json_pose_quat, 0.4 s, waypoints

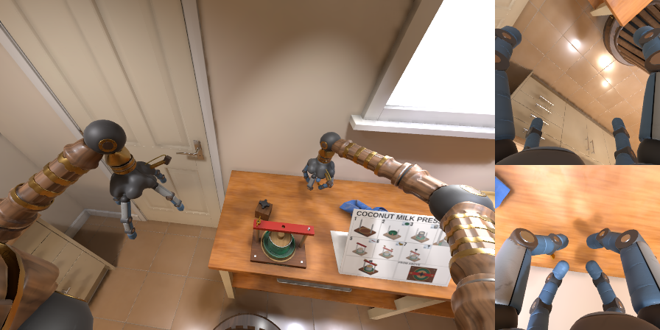R 786 -272 979, 4 -3 -100, 60 80 0, 46, tips 0 -33 179, 32 0 179, 0 33 179, -33 0 179. L 444 385 1194, 0 0 -100, 0 -100 0, 195, tips 0 110 179, 110 0 179, 0 -110 179, -110 0 179. Base. Camera 118 10 1749, 70 8 -71, 11 -99 0
{"right": {"position": [0.786, -0.272, 0.979], "rotation": [0.021, 0.316, 0.948, -0.007], "gripper": 0.046, "thumb": [0.000, -0.033, 0.179], "index": [0.032, 0.000, 0.179], "middle": [0.000, 0.033, 0.179], "ring": [-0.033, 0.000, 0.179]}, "left": {"position": [0.444, 0.385, 1.194], "rotation": [0.001, 1.000, 0.000, -0.001], "gripper": 0.195, "thumb": [0.000, 0.110, 0.179], "index": [0.110, 0.000, 0.179], "middle": [0.000, -0.110, 0.179], "ring": [-0.110, 0.000, 0.179]}, "base": [0.000, 0.000, 0.000]}

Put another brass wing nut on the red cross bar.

{"right": {"position": [0.854, -0.331, 0.915], "rotation": [0.042, 0.275, 0.961, -0.012], "thumb": [0.000, -0.032, 0.179], "index": [0.032, 0.000, 0.178], "middle": [0.000, 0.032, 0.179]}}
